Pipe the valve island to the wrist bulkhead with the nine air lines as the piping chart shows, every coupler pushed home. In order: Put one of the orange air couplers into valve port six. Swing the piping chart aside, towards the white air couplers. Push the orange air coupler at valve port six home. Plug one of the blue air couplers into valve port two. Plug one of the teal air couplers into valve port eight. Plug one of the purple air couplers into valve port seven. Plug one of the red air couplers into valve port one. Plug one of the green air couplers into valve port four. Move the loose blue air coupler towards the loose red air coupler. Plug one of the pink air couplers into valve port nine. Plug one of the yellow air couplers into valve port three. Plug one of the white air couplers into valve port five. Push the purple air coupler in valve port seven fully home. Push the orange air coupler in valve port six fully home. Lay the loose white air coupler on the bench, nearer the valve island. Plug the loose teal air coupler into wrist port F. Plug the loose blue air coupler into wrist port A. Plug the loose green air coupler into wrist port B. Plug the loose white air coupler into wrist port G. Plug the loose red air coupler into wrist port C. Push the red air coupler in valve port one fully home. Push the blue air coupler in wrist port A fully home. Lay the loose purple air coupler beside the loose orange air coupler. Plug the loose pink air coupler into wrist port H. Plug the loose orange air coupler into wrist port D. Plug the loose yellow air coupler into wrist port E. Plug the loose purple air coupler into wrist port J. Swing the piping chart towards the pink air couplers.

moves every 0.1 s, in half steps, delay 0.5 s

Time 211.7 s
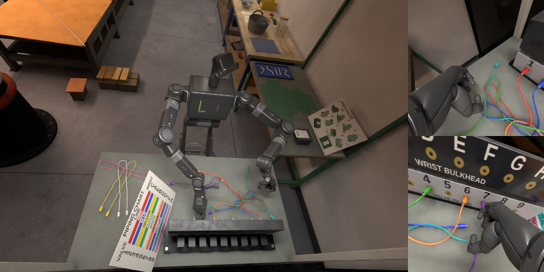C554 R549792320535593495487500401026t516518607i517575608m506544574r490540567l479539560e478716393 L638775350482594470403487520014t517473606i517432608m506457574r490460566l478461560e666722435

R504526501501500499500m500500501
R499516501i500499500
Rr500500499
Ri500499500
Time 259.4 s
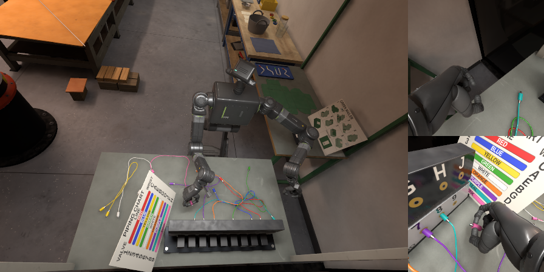C554 R527781327519593469406509468002t518534607i523556609m507545562r490543556l478542550e527775417 L678775343482594470403487520014t517473606i517432608m506457574r490460566l478461560e705722429

R499534503t501514493i503486491e486504511
R499522503t501509496i502490494
R498516501t501506497i502492495
R497508502
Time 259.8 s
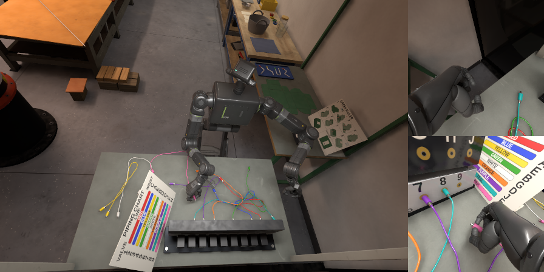C554 R532794336518593469413500450002t519534606i518556608m507545562r490543556l478542550e515783429 L678774343482594470403488520014t517473606i517432608m506457574r490460566l478461560e705722429

Rt500507497
Rt500509496i502490494
Rt500511495i502488492
Rt500512494i501486491
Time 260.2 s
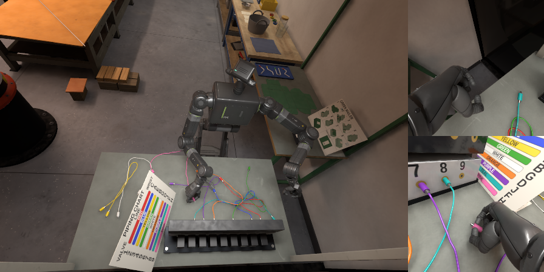C554 R532802336518593469415500448002t519534606i518556608m507545562r490543556l478542550e511783431 L678775343482594470403487520014t517473606i517432608m506457574r490460566l478461560e705722429

Rt501514493i502485490
R498498501t501515492
hold
hold
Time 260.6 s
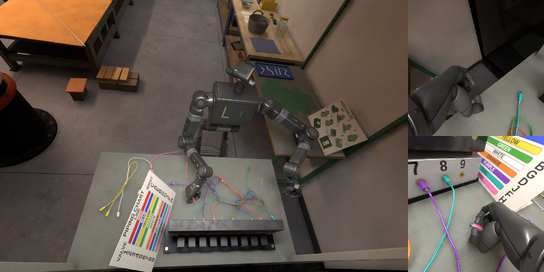C554 R532803336518593469415500448002t520534606i521557608m507545562r490543556l478542550e511783432 L678774343482594470403487520014t517473606i517432608m506457574r490460566l478461560e705722429

hold
Rt501513493i503486491
Rt500506497i501493496
Rt500499500i499500500
